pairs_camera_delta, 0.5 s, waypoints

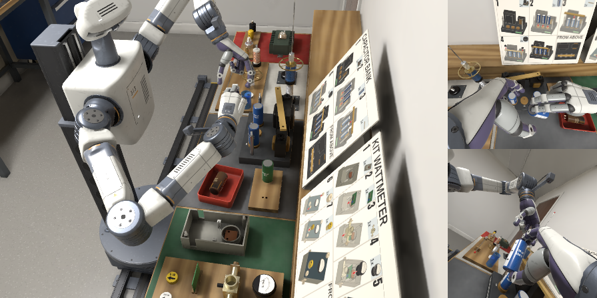R 29 -138 1286, 23 -6 97, 9 -99 -8, 70, tips 15 5 124, 24 90 126, 7 90 126, -10 42 56, -22 42 51. L 33 -215 1293, -10 98 19, -98 -7 -17, 76, tips 15 -1 124, 24 -92 126, 7 -92 125, -10 -40 66, -21 -39 60. Base. Camera 986, -7 -72 -69

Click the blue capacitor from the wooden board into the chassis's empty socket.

R: position x=-2 y=-8 z=+8 rotation rx=+2.5 ry=-0.6 rz=-0.3 grip=-15 thumb thumb_x=+1 thumb_y=+17 thumb_z=+0 index index_x=-1 index_y=-9 index_z=+0 middle middle_x=+0 middle_y=-7 middle_z=+0 ring ring_x=+0 ring_y=+0 ring_z=+0 little little_x=+1 little_y=-1 little_z=+1 | L: position x=-1 y=+0 z=+0 rotation rx=-0.1 ry=+0.1 rz=+0.0 grip=+1 thumb thumb_x=+0 thumb_y=-1 thumb_z=+0 index index_x=+0 index_y=+0 index_z=+0 middle middle_x=+0 middle_y=+0 middle_z=+0 ring ring_x=+0 ring_y=+0 ring_z=+0 little little_x=+0 little_y=+0 little_z=+0 | base forward=+0 left=+0 turn_left=+0.0
